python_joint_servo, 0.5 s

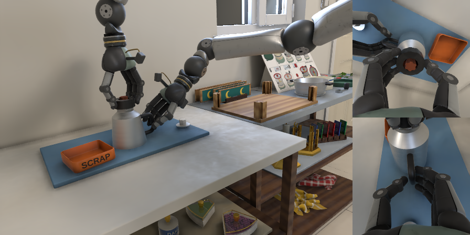R joints 64 7 -59 48 -62 6 119, 664 113 54, 6 76 -64, 100 -7 0, 14, tips 0 -17 145, 23 15 147, 0 15 147, -23 15 147. L joints 107 17 -122 60 -75 28 55, 670 202 144, 0 0 -100, -22 97 0, 54, tips 0 35 145, 23 -30 147, 0 -37 147, -23 -29 146. Torso joints 674. Base. Camera 26 503 293, 76 -57 -29, -62 -78 -8
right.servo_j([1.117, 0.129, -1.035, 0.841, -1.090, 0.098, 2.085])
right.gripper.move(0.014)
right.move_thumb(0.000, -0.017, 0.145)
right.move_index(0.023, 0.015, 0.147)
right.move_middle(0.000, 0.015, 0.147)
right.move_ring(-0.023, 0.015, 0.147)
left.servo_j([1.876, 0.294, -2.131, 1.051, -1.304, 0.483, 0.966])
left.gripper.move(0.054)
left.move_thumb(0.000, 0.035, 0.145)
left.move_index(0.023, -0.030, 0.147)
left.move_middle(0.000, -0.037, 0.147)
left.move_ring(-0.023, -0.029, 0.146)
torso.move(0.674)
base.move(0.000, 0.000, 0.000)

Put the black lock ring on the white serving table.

right.servo_j([1.119, 0.129, -1.034, 0.842, -1.092, 0.098, 2.086])
right.move_middle(0.000, 0.015, 0.146)
left.servo_j([1.875, 0.300, -2.118, 1.052, -1.313, 0.474, 1.981])
left.gripper.move(0.039)
left.move_thumb(0.000, 0.028, 0.144)
left.move_index(0.023, -0.028, 0.147)
left.move_middle(0.000, -0.027, 0.146)
left.move_ring(-0.023, -0.027, 0.146)
torso.move(0.673)
